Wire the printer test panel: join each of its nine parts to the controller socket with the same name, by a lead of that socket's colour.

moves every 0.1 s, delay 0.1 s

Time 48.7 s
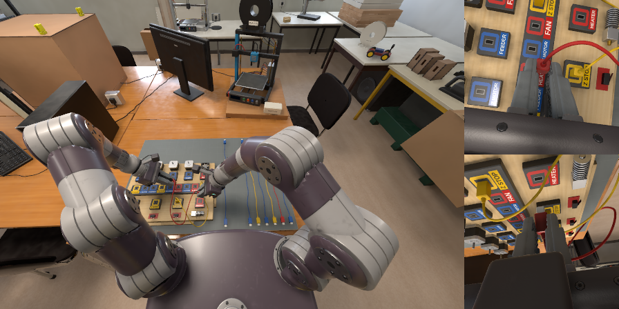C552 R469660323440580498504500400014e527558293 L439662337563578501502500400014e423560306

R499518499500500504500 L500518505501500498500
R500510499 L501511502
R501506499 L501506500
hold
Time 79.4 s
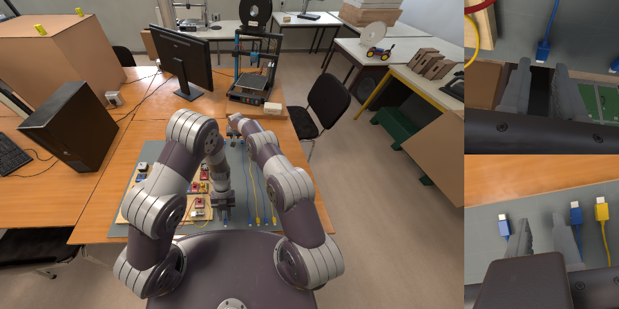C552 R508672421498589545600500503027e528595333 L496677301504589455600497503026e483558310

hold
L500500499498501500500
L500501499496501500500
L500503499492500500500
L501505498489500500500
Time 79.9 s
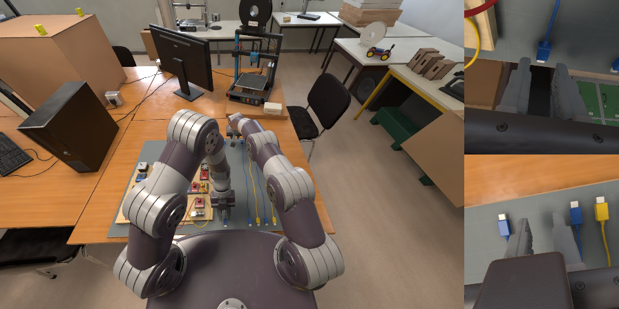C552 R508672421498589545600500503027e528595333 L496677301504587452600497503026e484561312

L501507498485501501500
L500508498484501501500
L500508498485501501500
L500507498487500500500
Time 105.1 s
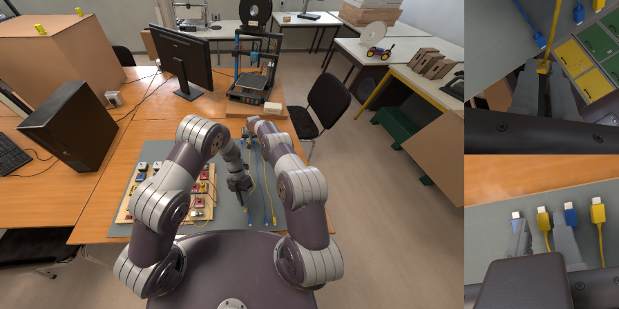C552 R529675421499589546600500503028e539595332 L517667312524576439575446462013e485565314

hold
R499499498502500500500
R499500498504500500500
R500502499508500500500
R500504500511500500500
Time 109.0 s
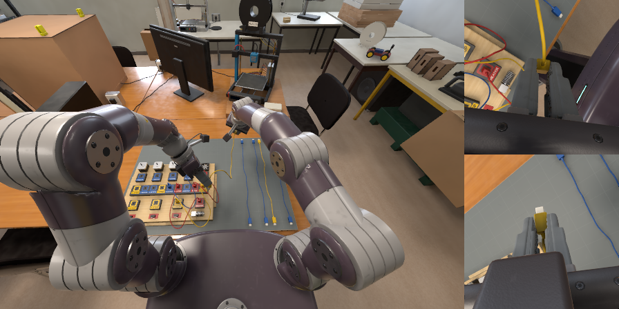C552 R506628386491589545589528463014e535561297 L477629320544588483539464415013e454534276

R462491476493511514500 L449492515517504503500
R461493476494511515500 L449492515517505503500
R460494476495511515500 L450492515517505503500
R460495476495511514500 L451492515517505502500
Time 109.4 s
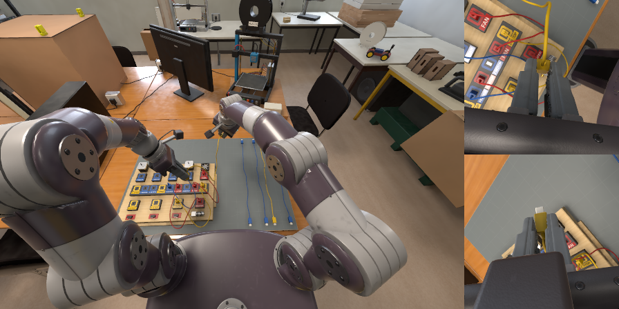C552 R490625377480590540575540447014e533559293 L457626327541591501534486407013e450533272

R460497475494511512500 L450492515517506501500
R460501473493511510500 L450492515517506501500
R459504471492511509500 L451492514517506501500
R459508468490512507500 L451492512516506500500
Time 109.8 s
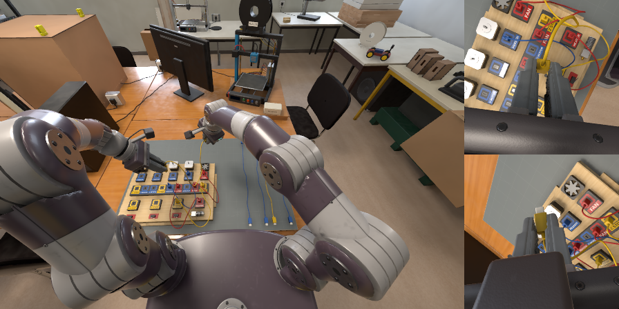C552 R473625366472589536558546432014e528559290 L436623333542588520526509404013e444534274

R460510467489513506500 L453494509514506499500
R459511466489513507500 L456500501511507499500
R458511466489513508500 L461507491506507499500
R459510467489513508500 L466515480500506498500
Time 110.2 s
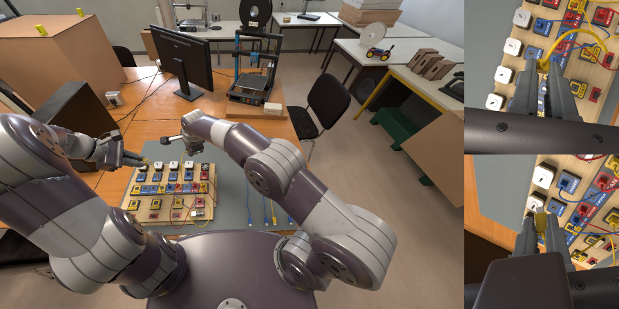C552 R456629353470591528540539417014e521561289 L418622335547583531517526405013e433538278

R459510467490514509500 L470521471496506498500
R458511468491514510500 L471525466494507498500
R460512469491513510500 L472526465492507499500
R464517476489511510500 L474529469491506499500
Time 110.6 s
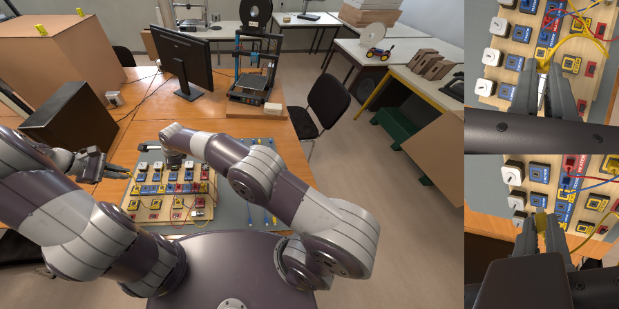C552 R439634340464591522518530406014e513564288 L405631324552582522509521403013e421544280

R469522484488509511500 L477532477491505498500
R476530495487505511500 L481537487491504498500
R482536503486502511500 L484542496492502498500
R487540509487500511500 L488545503493501497500
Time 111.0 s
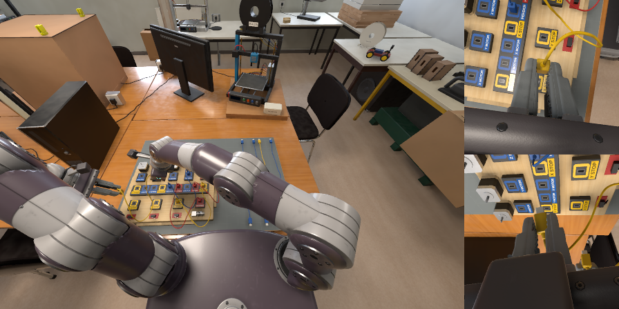C552 R427644335453588510505514401014e507573293 L396644316556582509503509400013e409555285

R489541511489500511500 L491544507494500496500
R491538510493500510500 L495541507496500495500
R493533508496500508500 L497535505497500495500
R496525506499500506500 L499528503499500496500
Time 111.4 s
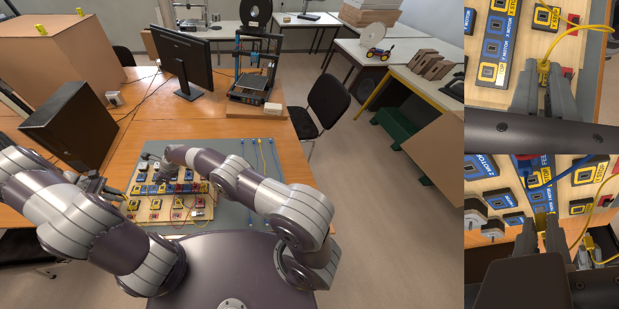C552 R422661338442581498504500400014e504587300 L392662318562579502503501400013e399570291

R499518503500500504500 L500520502500500497500
R501511501 L501512500
R501507500500500501500 L501506499
hold
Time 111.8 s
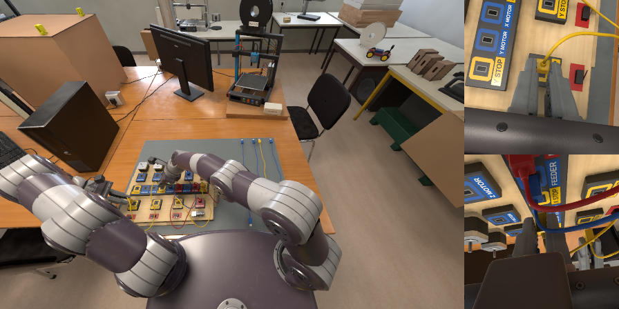C552 R421668340438579497504500400014e504592301 L392669319565576502502500400013e396576293

hold
hold
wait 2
R502499499 L502499499
hold
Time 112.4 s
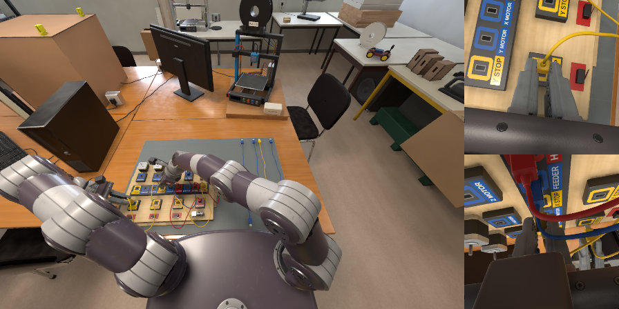C552 R421669340438578497504500400014e504593301 L392670319565576502503500400013e396576293

L502499499
hold
hold
hold
R502501499 L501501500
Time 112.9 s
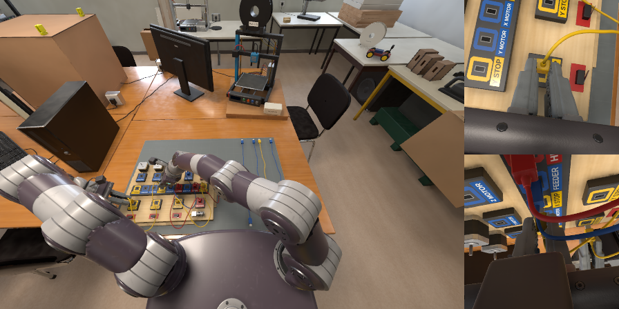C552 R421669340438578497504500400014e504593301 L392670319565576502503500400013e396576293

R502503499 L501504500
R502505499 L501505500
R501506499 L501505500
R501506499 L501505499
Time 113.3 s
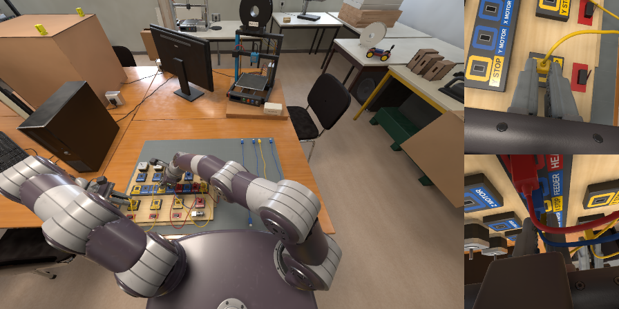C552 R421670340438578497504500400014e504594301 L392672319565576502502500400013e396578294

R501508499 L501507499
R501511500 L501508499
R501512500 L501510500
R501514499 L501511500
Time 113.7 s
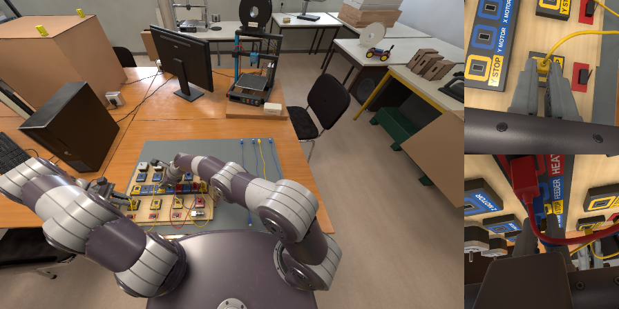C551 R420672341437577497504500400014e503595303 L391673320565576502503501400013e394580295

R501516499 L501513500
hold
hold
R501508499 L502506500
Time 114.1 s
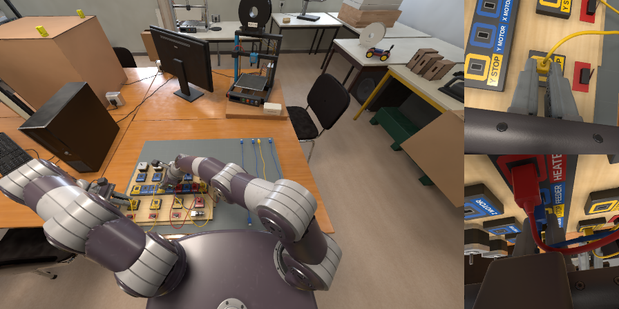C551 R420672341436577498504500400014e503597303 L391674320566575502503501400013e393581295

R501504499 L502503500
R500500499 L502499500
R500497499 L501497500
L501496500
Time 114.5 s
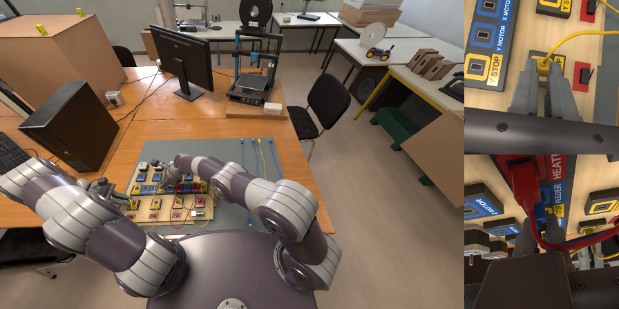C552 R421672340438579498504500400014e504594302 L392673319565576501502500400013e395579294

hold
R501496499
hold
L501496499
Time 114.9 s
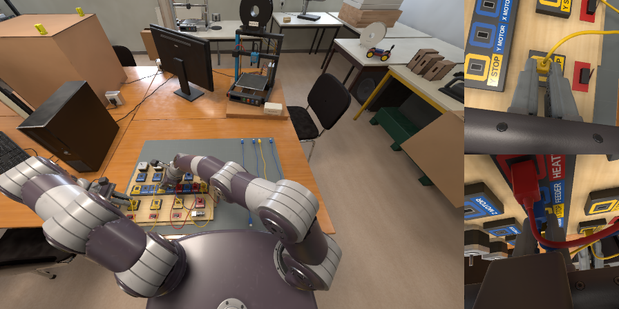C552 R421672340438579497504500400014e504594301 L392673319564577501502499400013e396578294

R502498499500500500500 L501498499500500500500
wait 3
R501499499
hold
hold
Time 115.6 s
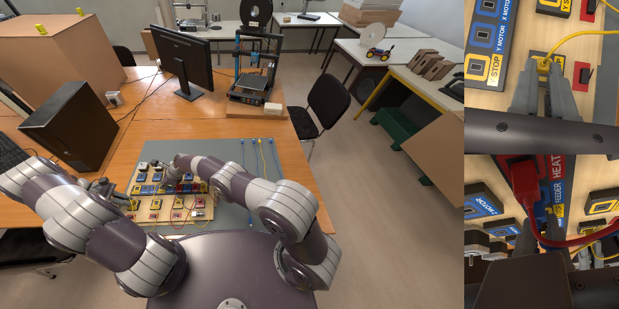C552 R421672340439579497504500400014e504594301 L392673319564577501502499400013e396578294

hold
R501499499500500500510 L501499499500500500510
hold
hold
R502495499 L500495499
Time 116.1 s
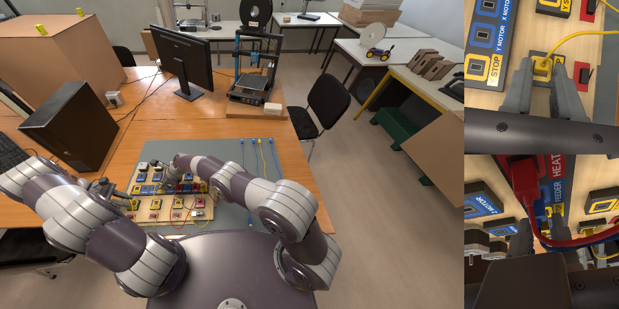C552 R421672340439579497504500400024e503594302 L392673319564577501502499400023e396578294

R503488499 L499488499501500501500
R508480501501499498500 L498480499501499503500
R515473503502498496500 L499473499501497504500
R524469508505496494500 L504471499500494505500
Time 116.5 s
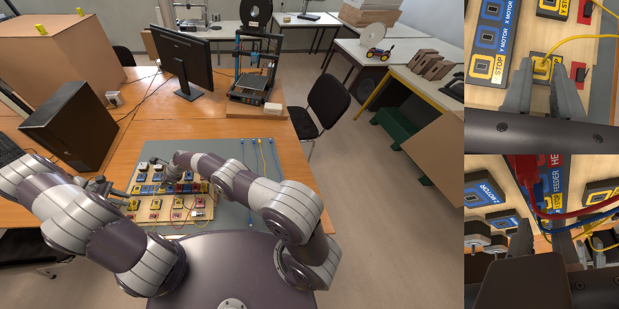C552 R424665340441581498505501400024e506588301 L391666319561579503504500400023e398572292

R533470513508494493500 L511473499500491505500
R541475518511491492500 L519479499500487505500
R548480522513489493503 L526485498500484505503
R552484525514489494500 L531489498500482504500
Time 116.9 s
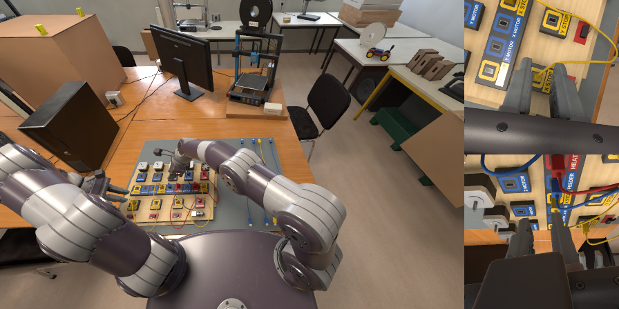C552 R439655348448586504517514402027e513577300 L398658319554583513521501402026e407559287

R553485526515489494500e527487496 L532491498499481504500e515486492
R552486527515489494500 L531491497499481504500e529475487
R551487527515489495500 L531491497499481504500e532476485
R552490526514489494500 L532491496499482504500e534479485
